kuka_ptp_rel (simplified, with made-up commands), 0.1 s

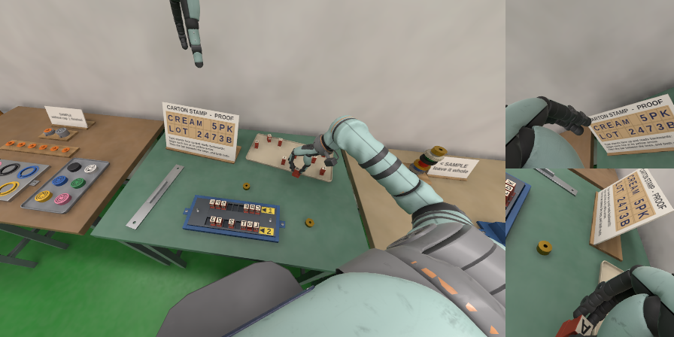R joints 5 58 6 121 101 -95 28, 381 -334 115, -14 6 -99, 86 50 -9, 13, tips 13 26 104, 20 51 106, 5 52 105. L joints 143 31 -96 77 -101 93 -134, 462 -73 470, 0 0 -100, -100 0 0, 81, tips 13 10 103, 20 -89 104, 5 -89 105. Torso joints 297. Base. Head -23 47. Camera 103 -34 571, 58 -26 -77, -39 -92 3

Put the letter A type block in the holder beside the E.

R: PTP_REL {A1 3.84, A2 0.64, A3 -3.62, A4 -1.17, A5 6.24, A6 -3.20, A7 -4.98}
R: GRIP(0.3)
L: PTP_REL {A1 0.15, A2 0.00, A3 0.00, A4 -0.17, A5 0.06, A6 0.14, A7 -0.21}
SET_torso({t1 -1.2})
